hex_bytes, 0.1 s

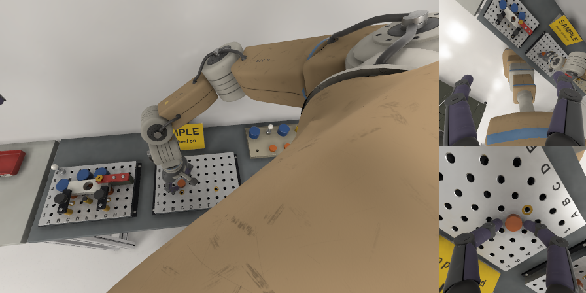R -133 683 247, 1 100 0, -62 0 -78, 33, tips 0 -25 146, 0 25 147. L -342 196 129, 0 100 0, 66 0 75, 126, tips 0 75 146, 0 -74 147. Base. Head -49 60. Camera 723, 0 87 50, 100 0 0

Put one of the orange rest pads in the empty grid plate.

800800800800800800A688008008008007EE7FF800800800800800800000800800800800800800800800800800800
